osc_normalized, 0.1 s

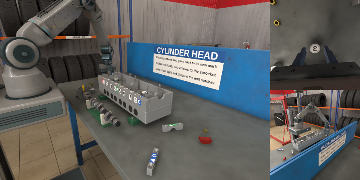R 532 252 843, 1 1 -100, 100 0 1, 52. Base. Camera 84 -740 1156, 53 78 -34, 82 -57 -1

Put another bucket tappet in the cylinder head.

[-0.004, -0.001, -0.005, 0.000, 0.000, 0.000, 0.06, 0.000, 0.000, 0.000]
